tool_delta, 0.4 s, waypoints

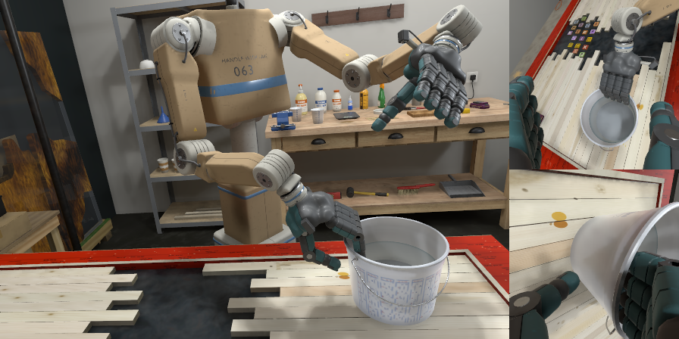R 168 475 714, 57 82 -9, 81 -57 -14, 41, tips 0 -35 180, 43 32 183, 14 32 183, -14 32 183, -43 32 183. L 321 164 763, -62 64 -45, -29 35 89, 156, tips 0 97 180, 43 -93 183, 14 -93 183, -14 -93 183, -43 -93 183. Camera 595, -3 32 95, 100 10 0

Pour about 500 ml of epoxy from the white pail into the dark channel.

R501497503501500500490t500506500i500501500m500496500r500496500l500496500 L500500500500500500500
